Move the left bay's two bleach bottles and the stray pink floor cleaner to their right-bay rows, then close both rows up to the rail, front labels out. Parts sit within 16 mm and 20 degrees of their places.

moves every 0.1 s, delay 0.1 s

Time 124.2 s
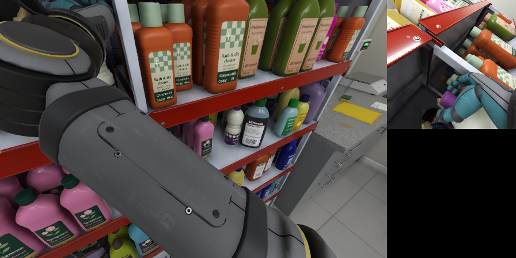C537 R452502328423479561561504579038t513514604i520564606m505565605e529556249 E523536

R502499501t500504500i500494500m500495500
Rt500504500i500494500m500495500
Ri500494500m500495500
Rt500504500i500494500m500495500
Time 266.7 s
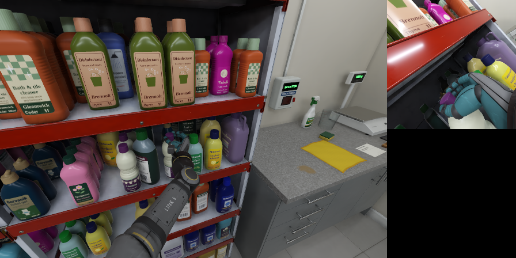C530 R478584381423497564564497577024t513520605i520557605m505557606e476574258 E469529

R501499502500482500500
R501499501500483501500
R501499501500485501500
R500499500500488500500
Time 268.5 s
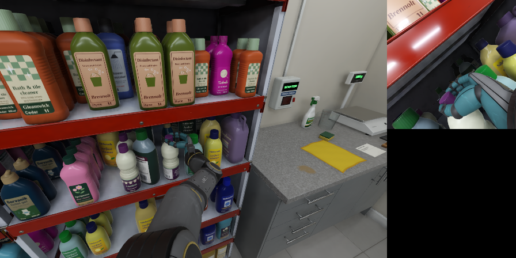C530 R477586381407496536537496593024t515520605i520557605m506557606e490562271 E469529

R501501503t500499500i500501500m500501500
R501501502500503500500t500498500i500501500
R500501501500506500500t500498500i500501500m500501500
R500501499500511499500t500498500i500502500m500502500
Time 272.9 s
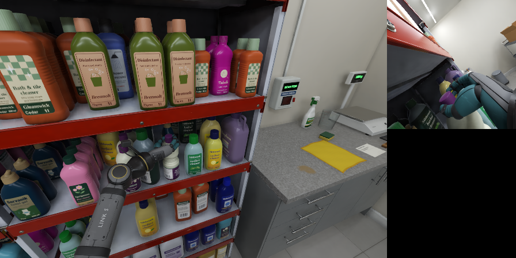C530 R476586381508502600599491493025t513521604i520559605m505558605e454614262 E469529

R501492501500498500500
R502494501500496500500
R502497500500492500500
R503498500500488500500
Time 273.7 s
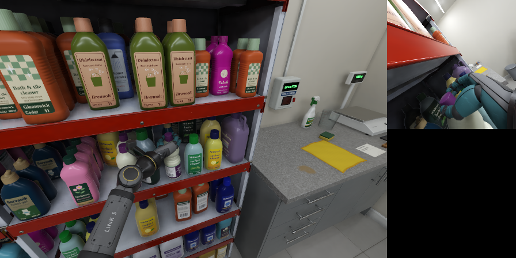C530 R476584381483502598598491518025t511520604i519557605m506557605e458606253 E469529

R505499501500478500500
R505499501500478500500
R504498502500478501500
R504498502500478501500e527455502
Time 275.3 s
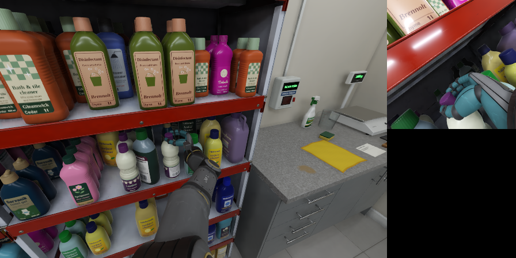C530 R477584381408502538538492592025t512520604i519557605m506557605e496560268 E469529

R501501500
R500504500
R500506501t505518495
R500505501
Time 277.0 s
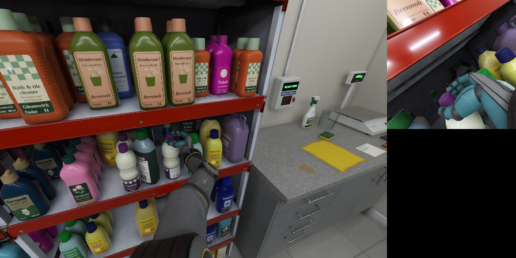C530 R478587382413502550550491586036t513515605i520563605m506563605e489563264 E469529

R499500497500522500500m500505500
R498500498500522500500
R498500498500522500500
R497500498500522500500
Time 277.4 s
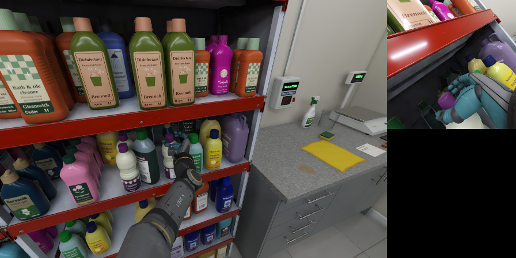C530 R478586381430502572571491570048t513509604i520569605m506569605e475575254 E469529

R497500499500522500500
R497500499500522500500
R497501500499522500500
R497501500499522501500
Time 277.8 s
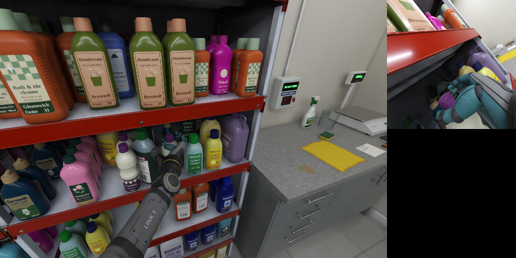C530 R478586381453502588588491547048t513509605i520569605m506569605e463594250 E469529

R496500501500522501500
R496500501500521500500
R497501501500521500500
R497501502500522500500
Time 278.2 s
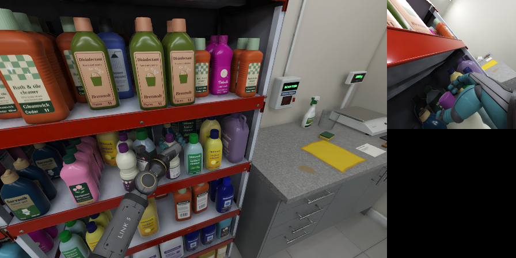C530 R477586381478502598597491522048t513509605i520569605m506569605e456611255 E469529

R498500502500522500500e491523525
R498500502500521500500
R499500502500516500500
R499500502500511500500
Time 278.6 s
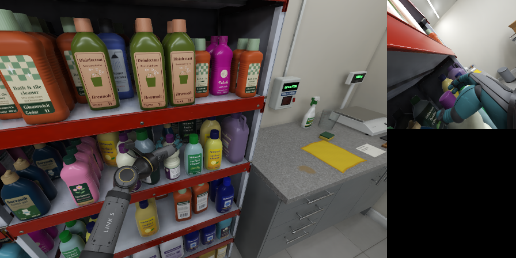C530 R477587381506502600599492495048t513509605i520569605m506569605e453619264 E469529

R500499501500506500500
hold
hold
R501500501
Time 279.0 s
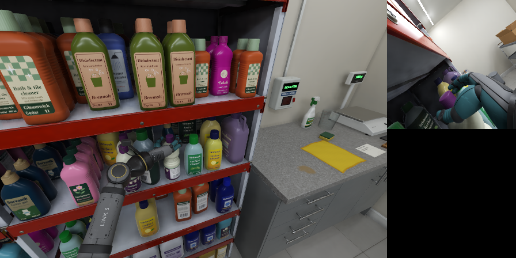C530 R477587381513501599599492487048t513509605i520569605m506569605e453620266 E469529

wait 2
R501500501499500500500
R501499501t500504500i500497501m500498501
Rt500506500i500495501m500496501
Rt500506500i500495500m500495500
Rt500505500i500495500m500495500
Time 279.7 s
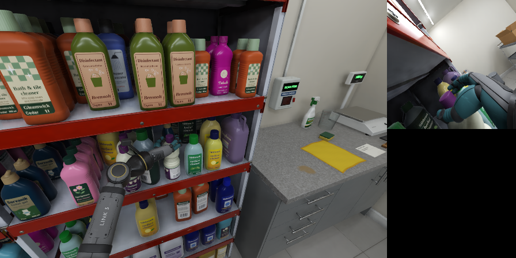C530 R477587381513502599599491487041t513512605i520566606m506567606e453619266 E469529

Rt500504500i500494500m500495500
Rt500504500i500495500m500495500
Rt500504500i500494500m500495500
Rt500504500i500498500m500495500
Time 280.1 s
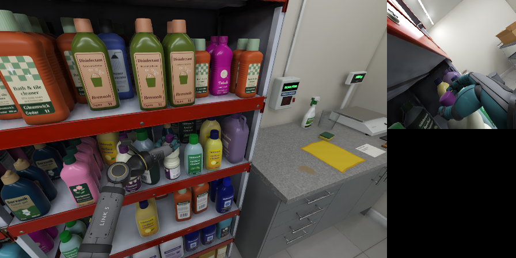C530 R477587381513502599599491487031t513517605i520560606m506561605e453619266 E469529

Rt500504500m500495500
Rt499500500i500497500m500499500
Rt500507499i499494499m500497499
Rt501514497i499491498m499494498
R501499501t501519495i499490497m499492497
R501496501i499490497
R501493501t501519495i499488497m500491497
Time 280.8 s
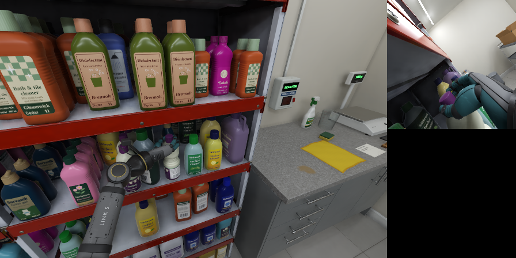C530 R477587381513502599599491487025t513520605i520558606m505557605e453619266 E469529

R501493501
Rt503519495i499489497
hold
R501497500
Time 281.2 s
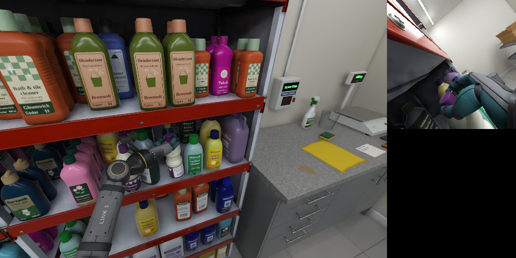C530 R477585381513502599599491487025t510520605i520556606m506557605e453618266 E469529

hold
Rt505519495
R501499501
hold
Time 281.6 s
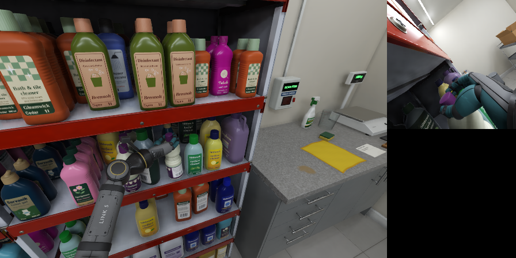C530 R477585381513502599599491487025t511519605i520556606m506557605e453618266 E469529

hold
hold
hold
hold
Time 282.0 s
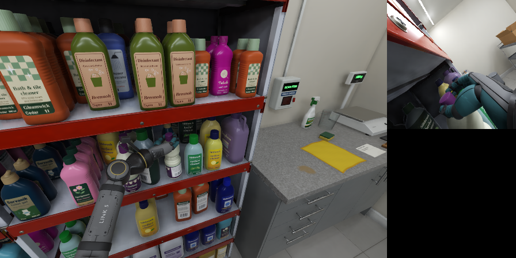C530 R477585382513502599599491487025t512519605i520556606m506557605e453618266 E469529

hold
hold
R501498501500498500500
R502498501500496500500t505520494
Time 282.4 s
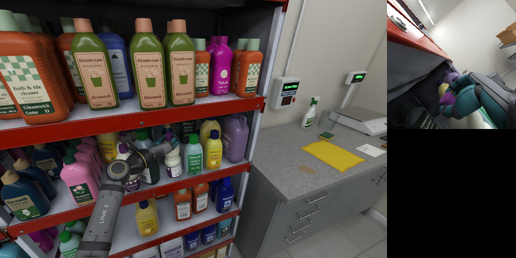C530 R477585382513502599599491487025t512519605i520557606m506557605e453618266 E469529

R503498502500492500500
R503497504500488500500
R503496506500484500500
R503496508500481500500
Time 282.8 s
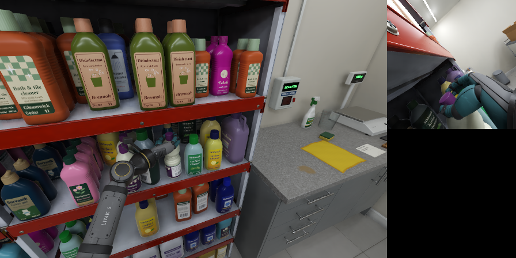C530 R477584383501502600600491499025t513519605i520557606m506557605e454615262 E469529

R501496509500479500500
R500497510500478500500
R499497511500478500500
R497498512500478500500
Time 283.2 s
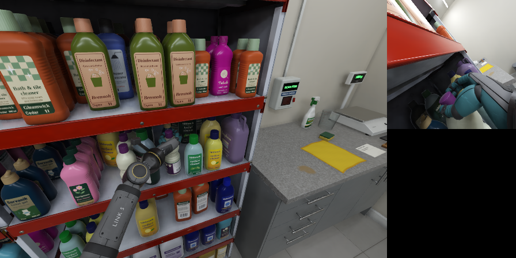C530 R476583386475503597596491525025t513519605i520557606m506557605e457603258 E469529

R496499513500478500500
R494499514500478501500
R493500515500478501500e530449515
R492500517500478500500
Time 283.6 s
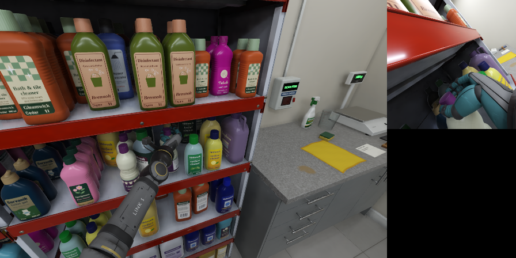C530 R473583390449502586586492551025t513519605i520557606m506556605e466584260 E469529

R489502518500478500500
R487502519500478500500
R483502521500478500500
R480501524500478500500
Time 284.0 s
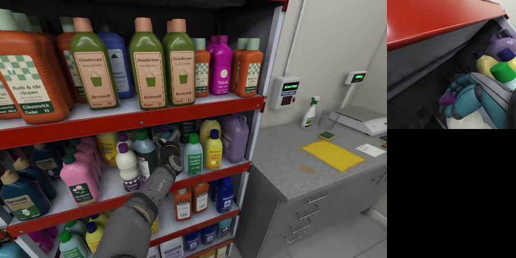C530 R468585396428503569569491572025t513519605i520557606m506556605e478569271 E469529

R479499525500480501500e525486541
R479498525500483501500
R478497525500485500500
R476496525500486500500
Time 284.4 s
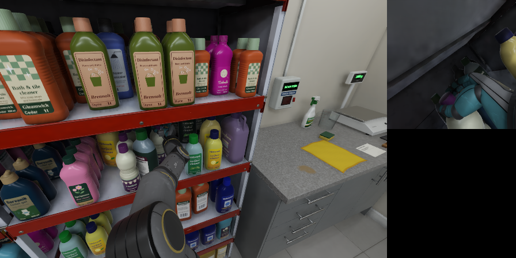C530 R459585405413502550550492586025t513519605i520557606m506556605e484566286 E469529

R472495527500485500500
R468494528500484500500e493520540
R464494528500482500500e492526542
R463496527500482500500
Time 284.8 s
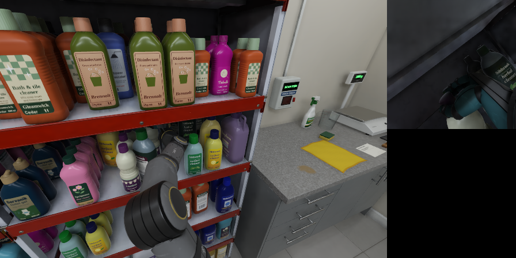C530 R447584414405502532531491595025t513519605i520557606m506556605e483573300 E469529

R464498523499482501500
R467499519499483501500
R471499513500484501500
R474500508500485500500t506520494
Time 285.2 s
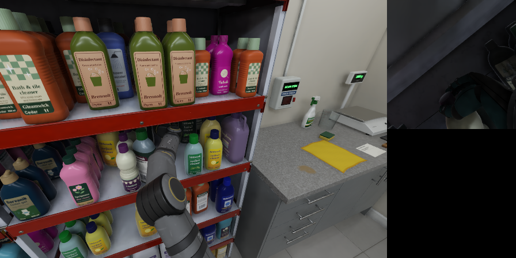C530 R434583421400502509508492599025t513519605i520557606m506556605e484584314 E469529

R479501502500487500500
R483502497500489501500
R487501494500491501500
R490500493500493501500
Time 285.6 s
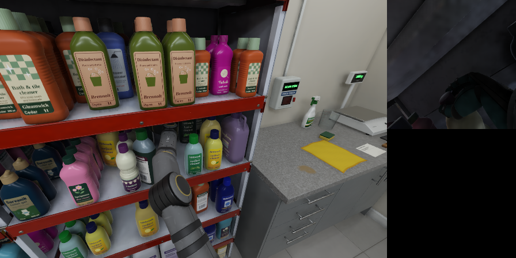C530 R426584420400502492492492599025t514519605i520557606m506556605e486591321 E469529

R495500495500496500500
R497499496500497500500
hold
Rt503520494i498489497
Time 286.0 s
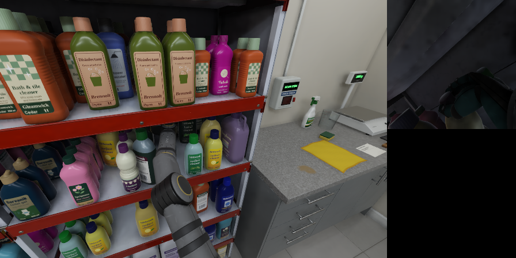C530 R423585419401502486486492599025t514519605i520557606m506556605e486592322 E469529

hold
hold
hold
hold
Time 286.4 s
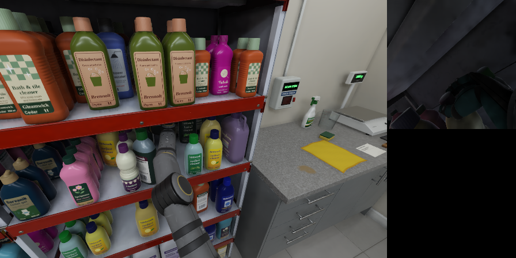C530 R423585419401502486486492599024t513519605i520557606m506556605e486592322 E469529

R502498498
hold
hold
hold
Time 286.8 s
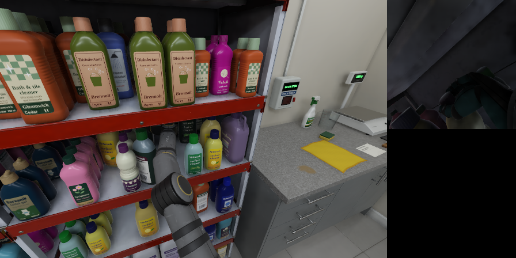C530 R423585418401502486486492599025t513519605i520557606m505556605e486592322 E469529

hold
hold
hold
hold
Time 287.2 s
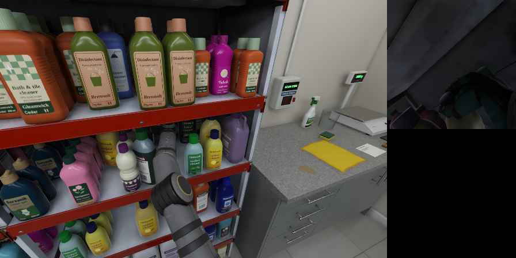C530 R423585418401502486486492599025t513519605i520557606m505556605e486592322 E469529

hold
hold
R501499498
hold
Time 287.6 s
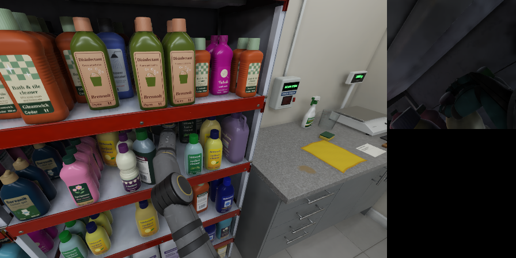C530 R423585418401502486486492599025t513519605i520557606m505556605e486591322 E469529

R501499497
R502500498
R502501498
R501503499
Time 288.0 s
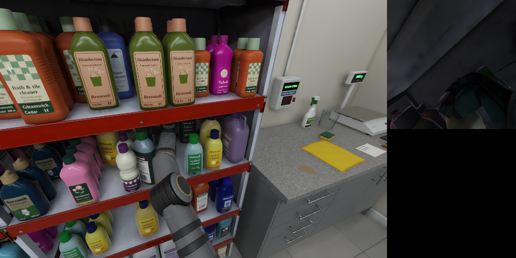C530 R423585417401502486486492599025t513519605i520557606m505556605e485591321 E469529

R501503500
R501503500
hold
hold
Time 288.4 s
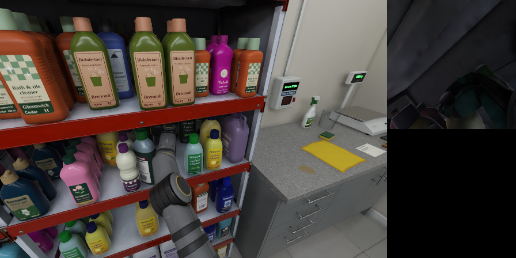C530 R423587417401502486486491599024t514519605i520557606m506556605e485591321 E469529

Rt502519495
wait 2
R501501501t501510498i499495499m500496499
Rt500501500i500500501m500499500
R505500501499502500500t500499500i500501500m500501500
R510500501498504500500t500499500i500501500m500502500
R518498501497507500500t500498499i500502499m500502499
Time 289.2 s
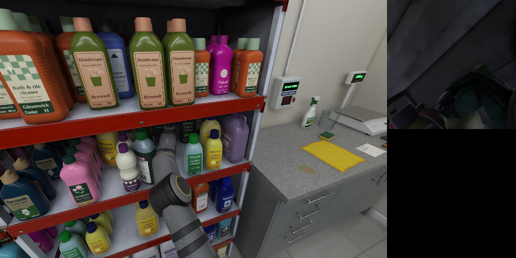C530 R425587418401502488488493599028t515517605i520559606m506558606e485590320 E469529

R524496500496510500500t500498500i500503500m500503500e495481481
R531495496496515501500t499493500i500508500m500508500
R535496491496518501500i500508500m500509500
R538498484497518501500t499495500
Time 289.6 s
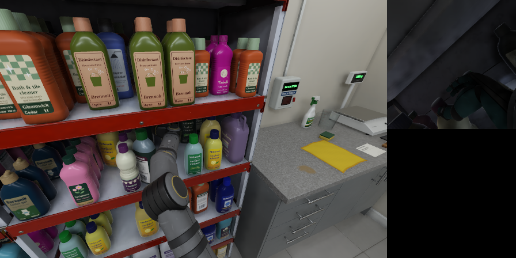C530 R435586417400501505505497600040t514512605i520566606m506565606e483580311 E469529

R540499479498518502500t499498500
R542501474500519502500m499501500e509468457
R544502470501519501500e512471456
R543501470502518500500
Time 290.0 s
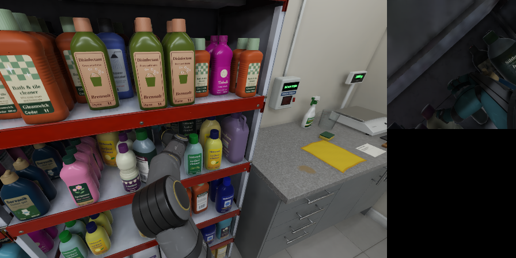C530 R451586409404498529529498596045t513510605i520568606m505568605e486568295 E469529

R539498471503516499500
R533495475503515498500e524480465
R527494478502513497500e523485469
R519495484501509497500
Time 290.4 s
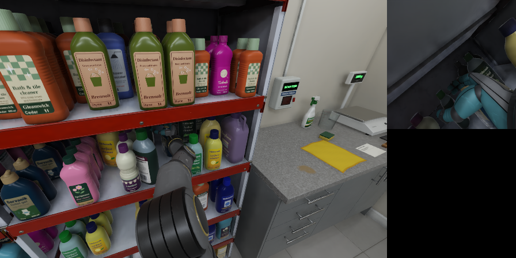C530 R464584400412499547547494588045t513510605i520568606m505568605e494561282 E469529

R512496490500506498500
hold
R502499499
hold
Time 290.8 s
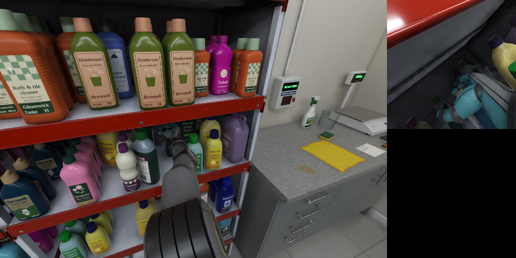C530 R467584397415501552552494585045t513510605i520568606m505568605e497559278 E469529

hold
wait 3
R499500502
hold
hold
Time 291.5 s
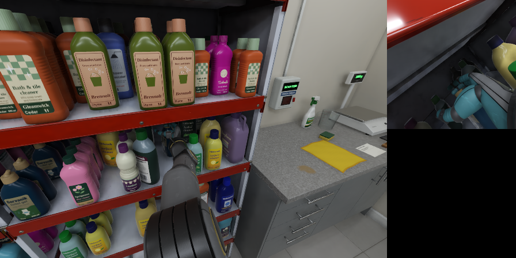C530 R466584397415500552552493585045t513510605i520568606m505568605e497559278 E469529

hold
B499500500
B492501500
B479504500
B465507500
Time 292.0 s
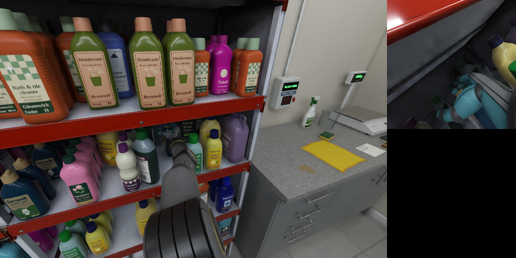C530 R467584397415501552552494585045t513510605i520568606m505568605e498559275 E469529

B454509499
B446510499
B443510500
B445510500
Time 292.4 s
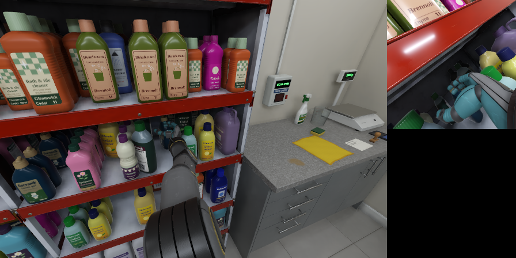C530 R467584397415500552552494585045t513510605i520568606m505568605e498559275 E469529

B451509500
B460507499
B473505499
B488503500
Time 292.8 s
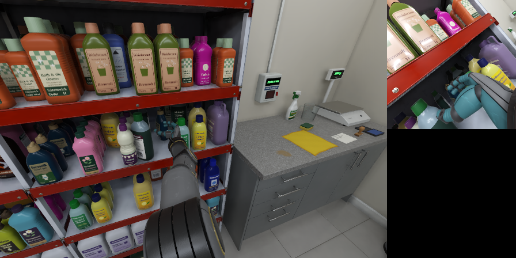C530 R466583397415500552552493585045t513510605i520568606m505568605e497560278 E469529

hold
hold
hold
hold
